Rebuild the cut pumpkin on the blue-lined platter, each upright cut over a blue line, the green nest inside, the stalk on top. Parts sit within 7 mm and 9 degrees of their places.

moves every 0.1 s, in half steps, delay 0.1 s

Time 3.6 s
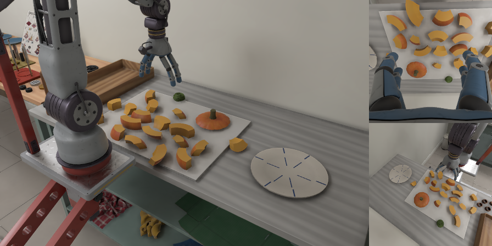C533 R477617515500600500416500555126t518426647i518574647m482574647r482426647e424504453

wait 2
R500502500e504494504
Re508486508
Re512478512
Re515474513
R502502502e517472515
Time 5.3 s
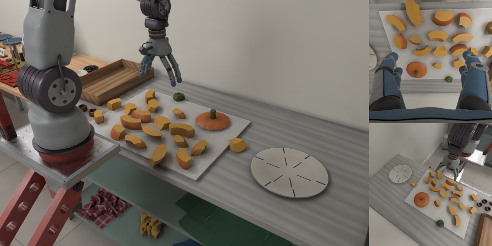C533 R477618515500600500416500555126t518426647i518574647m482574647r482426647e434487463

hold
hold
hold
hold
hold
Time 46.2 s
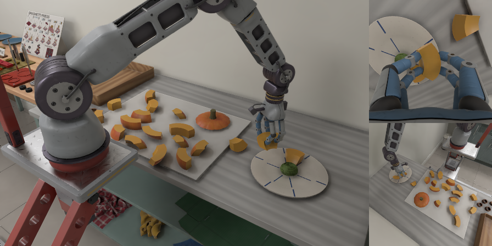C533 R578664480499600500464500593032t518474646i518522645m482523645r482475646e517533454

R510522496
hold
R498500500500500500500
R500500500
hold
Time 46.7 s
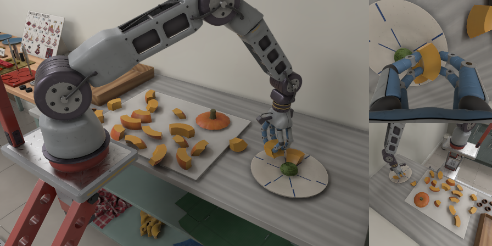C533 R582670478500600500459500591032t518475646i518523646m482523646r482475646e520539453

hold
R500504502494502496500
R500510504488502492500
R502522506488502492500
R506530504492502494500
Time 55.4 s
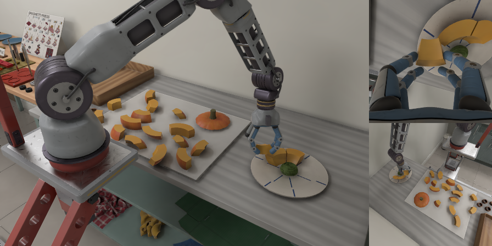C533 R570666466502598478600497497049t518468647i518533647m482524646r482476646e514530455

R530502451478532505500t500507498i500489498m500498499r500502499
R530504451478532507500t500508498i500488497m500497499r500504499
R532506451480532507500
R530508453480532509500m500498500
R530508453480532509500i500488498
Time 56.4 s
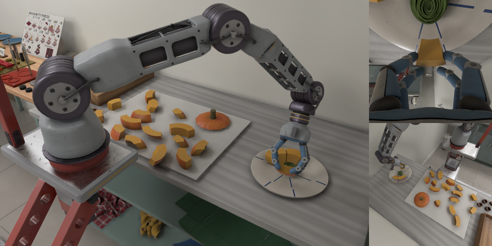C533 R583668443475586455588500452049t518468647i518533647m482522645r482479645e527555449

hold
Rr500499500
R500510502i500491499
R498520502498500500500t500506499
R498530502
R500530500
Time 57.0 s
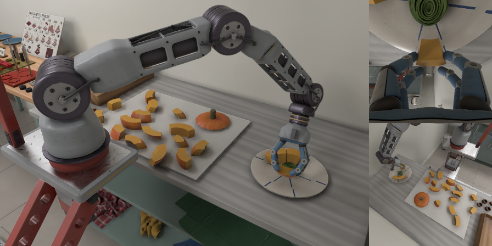C533 R582669443476586455588500452049t518468647i518533647m482524646r482477645e527557449

R502530500
R500528500
R500522500r500499500
R500516500
hold
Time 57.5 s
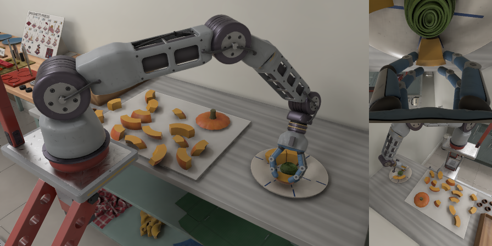C533 R582677443475586454588499452049t518468647i518533647m482524646r482477645e528563449

Rt500504499i500493499
Rt500501500i500498500
Rt500499500i500501500
Rm500501500
Rt500499500i500501500m500502500r500499500
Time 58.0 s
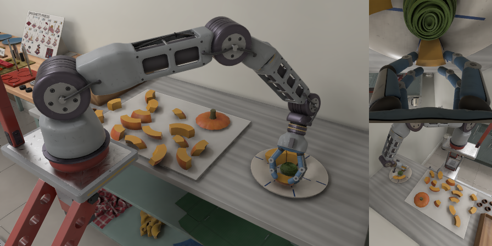C533 R582678443476586454588499452051t518467647i518534647m482524646r482476645e529564450

Rt500499500i500501500r500498500
Rt500497500i500503500m500504500r500496500
Rt500494500i500506500m500509501r500490501
Rt500492500i500509500m500514501r500486501
Rt500493500m500514501r500486501
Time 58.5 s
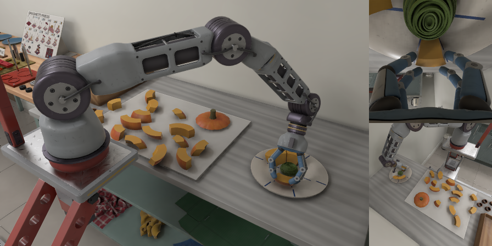C533 R582678443476586454588499452058t518464647i518537647m482528646r482472646e529564449

Rt500496500
Rt500499499i500500499r500495500
hold
hold
R500484500
R498470500
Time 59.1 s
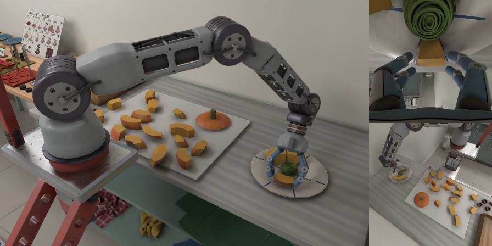C533 R582678443476586454588499452070t518457646i518543647m482542647r482458646e529564449

R496462504
R490466510500498500500t500501500i500499500r500501500
R473466529502496500500m500499499
R454468550504492498500t500502500i500498500r500502500
R439472568508490498500t500502500i500497500m500498499r500503500
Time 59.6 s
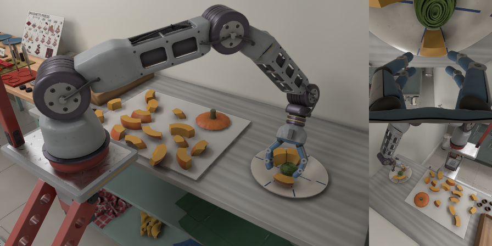C533 R580670446476586455588499453069t518458646i518542646m482542647r482458646e526555451

R429476579510488496500t500506500i500491500m500492500r500509500
R423482583510488496500t500503500i500498500m500497500r500503500
R421486583510486496500t500503500i500496500m500496500r500504500
R421490583510486498500t500500501i500501500m500501500r500498500
R421490583510486498500
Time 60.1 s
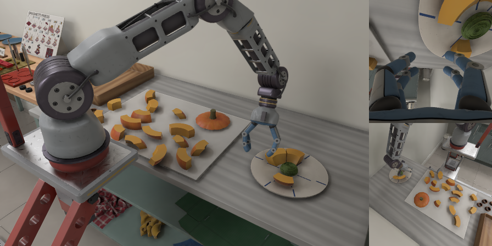C533 R562664466485590459593499463059t518463646i518537647m482536646r482464646e515538462

R423494583510486498500
R423494583510486498500
R423496585510488498500
R421496585510488500500t500500499
R423498583512486500500
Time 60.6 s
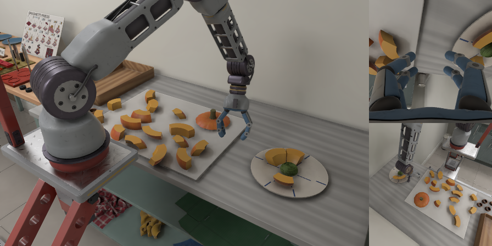C533 R542663487492593465597499475059t518462647i518537646m482537646r482463646e502528474

R423500583512486500500
R423500583510486500500
R423500585510486500500
R421502583510486500500
R423502583512486500500
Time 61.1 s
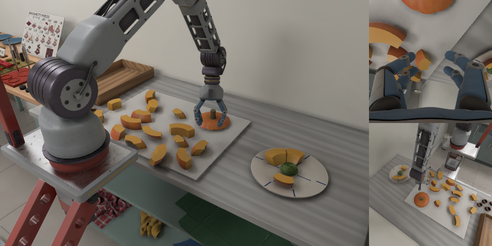C533 R524663506496596472599500486059t518462646i518537646m482537646r482463646e488524485

R423504583512488500500
R423504583512488500500
R423504585510486500500
R423504583510486500500
R423506583512486502500
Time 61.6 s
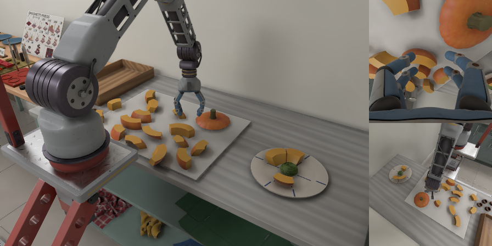C533 R502663530500598482600500499059t518462646i518537646m482537646r482463646e474524495

R423508583512486502500
R423510583510486502500
R423510583510486502500
R423512583512486502500
R423514583512486502500
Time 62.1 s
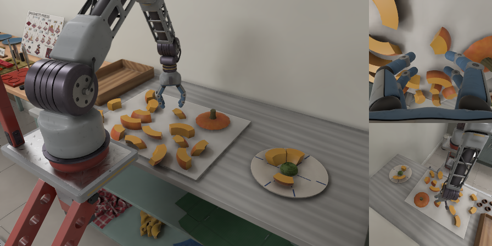C533 R482665552501600490599500511059t518462646i518537646m482537646r482463646e461527504

R427516579510486504500
R435514572510488504500
R450512556508492502500
R465510537506494500500
R483506519
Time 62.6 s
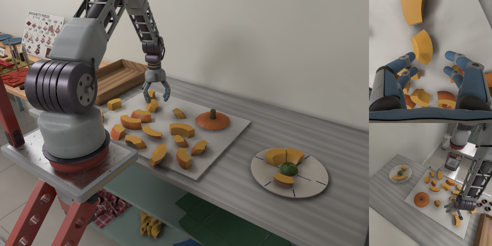C533 R466669570500600499598500522059t518462646i518537646m482537646r482463646e450534511

hold
hold
hold
hold
R500510502
R498520504
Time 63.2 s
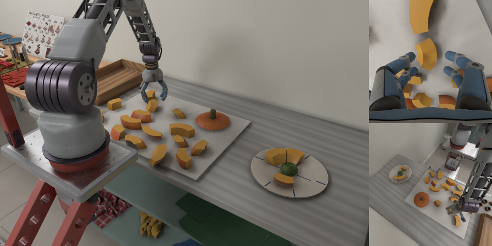C533 R462670573500600500597500523059t518462646i518537646m482537646r482463646e449536512

R496532504
R492534502t500501500i500498500m500498500r500502500
R492532498t500505500i500495500m500495500r500505500
R492526498
R496514498t500505500i500495500m500495500r500505500
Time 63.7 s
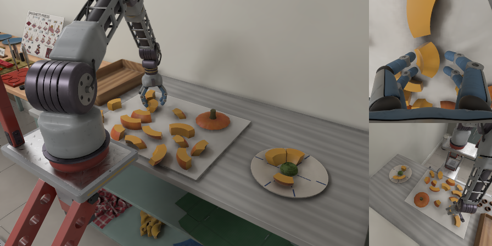C533 R461677574500600500597500523056t518464646i518536647m482536646r482464646e449541514

Rt500504500i500495500m500495500r500505500
Rt500504500i500495500m500495500r500505500
Rt500504500i500495500m500495500r500505500
Rt500504500i500495500m500495500r500505500
Rt500504500i500495500m500495500r500505500
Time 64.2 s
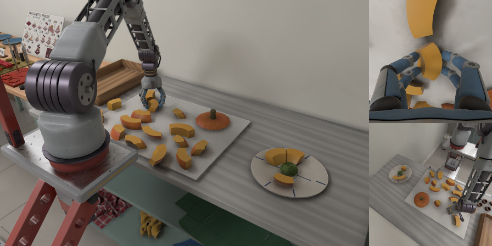C533 R461679573500600500597500523042t518471646i518528647m482528646r482471647e448542514

Rt500501500i500498500m500499500r500502500
Rt500505499i500491498m500491498r500509498
R500502500t500511497i500483495m500484495r500516495
Rt500514496i500479493m500479493r500521493
R500498500i500481494m500481494
R502486500i500482494
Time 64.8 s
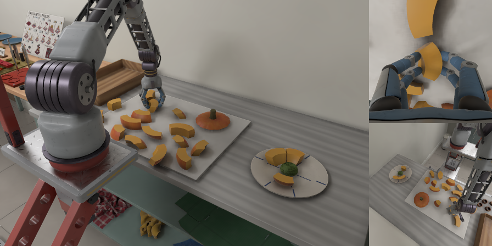C533 R461678573500600500597500523035t518473646i518524646m482524646r482474647e448542514

R502472500500500500500i500484495m500483495
R506460496m500484495
R512458488500502500500
R531458471500508500500
R552458452500514500500
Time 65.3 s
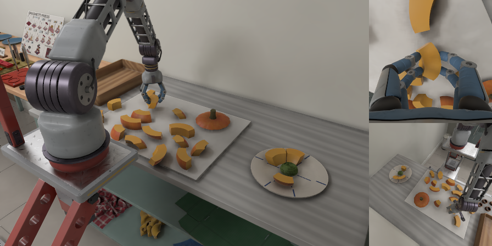C533 R462671572500600500597500522033t518474646i518523646m482523646r482475646e449536512

R572460435500520500500
R579466425498524500500
R583474421498526500500
R585480421498526500500
R585484421500524500500
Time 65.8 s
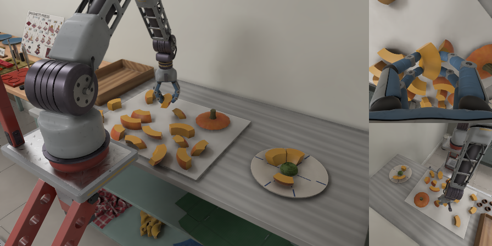C533 R481662554500600500600500503033t518474646i518523646m482523646r482475646e460524502

R585486421500524500500
R585488419500524500500
R585490421500524500500
R585492419498524500500
R585494419498526498500
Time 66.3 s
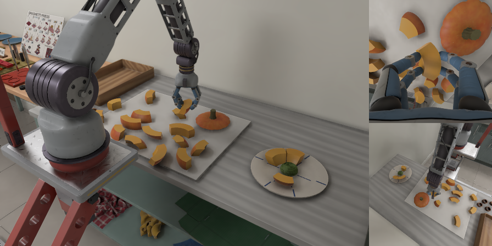C533 R503659534499600501598501481033t518474646i518523646m482523646r482475646e474518490

R587494421498526498500
R585496421500524500500
R587496419500524500500
R585498419500524500500
R585498421498524498500
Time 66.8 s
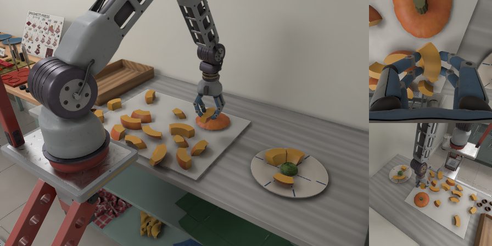C533 R526658513499600500592501460033t518474646i518523646m482523646r482475646e488516478

R585500421498526498500
R585500419500526500500
R587502419500524500500
R587504419500524500500
R585504421498524500500
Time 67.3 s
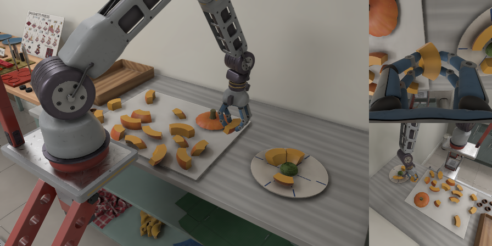C533 R546658495499600500582501443033t518474646i518523646m482523646r482475646e500517464

R585504419498524500500
R585506421500524498500
R585508421500526498500
R585508421500526498500t501513495i500486496m500485495
R587510421500524500500
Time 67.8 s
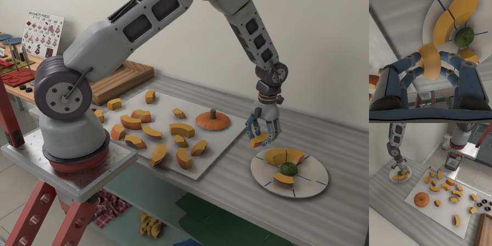C533 R570660472499600500566500424033t518474646i518523646m482523646r482475646e512524451

R585512419500524500500
R585516421498524498500
R583518421498524498500
R581524425500524500500
R573528431500522500500
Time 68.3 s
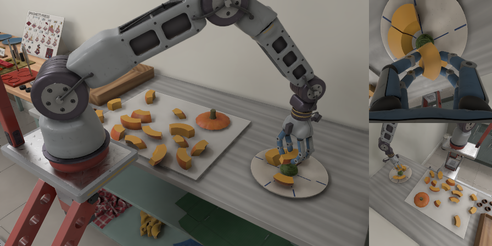C533 R590663454500600500550500413033t518474646i518523646m482523646r482475646e523535439

R552530450500516498500
R531528471500510498500
R514516489
hold
R500498500
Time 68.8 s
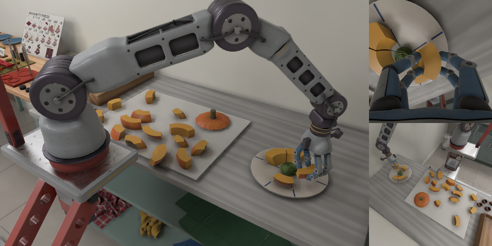C533 R602670443500600500538500408033t518474646i518523646m482523646r482475646e529548432

hold
R500502500
R500504498504502504500
R500512496510502506500
R498522494510502506500
R492532498508500504500
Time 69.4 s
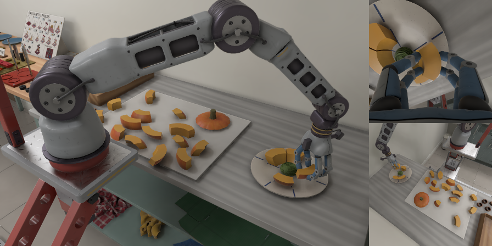C533 R602671442498600503538504407033t518474646i518523646m482523646r482475646e529549431

R492534500
R492532500
R492526500
R494518502
R498508500
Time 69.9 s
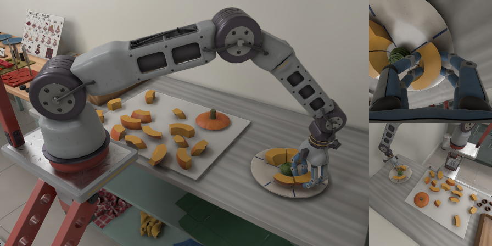C533 R600679442496600507537508408033t518474646i518523646m482523646r482475646e531554429

Rt500510497i500489497m500488497r500515495
Rt500503499i500496499m500496499r500505499
Rt500499500i500499500m500499500r500499500
R500504500i500499500m500499500
Rt500499500i500500499m500500499r500499500
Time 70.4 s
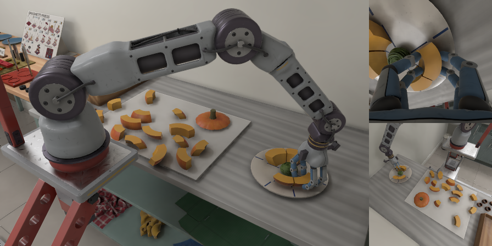C533 R600680442496600507537508408035t518474646i518524646m482525646r482475646e531554429

Rt500499500i500501500m500501500r500499500
Rt500497500i500503500m500503500r500497500
Rt500493500i500509500m500509500r500492500
Rt500491500r500491500
Rt500495501i500506501m500506501r500494501
Rt500499501r500498501
